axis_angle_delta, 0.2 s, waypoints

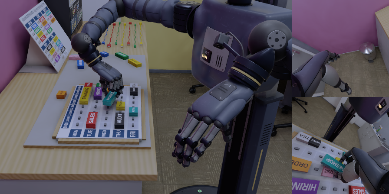R 358 -273 77, 0 0 -100, -74 68 0, 16, tips 15 26 124, 16 68 125, 6 45 63, -10 43 56, -22 42 51. L 440 360 277, 0 0 -100, -100 0 0, 96, tips 15 12 123, 21 -106 124, 4 -106 125, -13 -107 122, -28 -104 102. Base. Camera 790 743 638, -44 -77 -46, -88 48 3

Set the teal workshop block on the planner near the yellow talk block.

right position: 3.9 4.9 -0.7; rotation: 0.00 -0.01 1.00 15.2; gripper: 0.0; thumb: 0.1 1.3 -0.3; index: 0.2 -1.3 -0.3; middle: 0.0 -0.1 0.0; ring: 0.0 0.0 0.0; little: 0.1 -0.1 0.1
left position: 0.0 -0.1 0.0; rotation: -0.97 0.18 0.15 0.1
base: 0.0 0.0 0.0
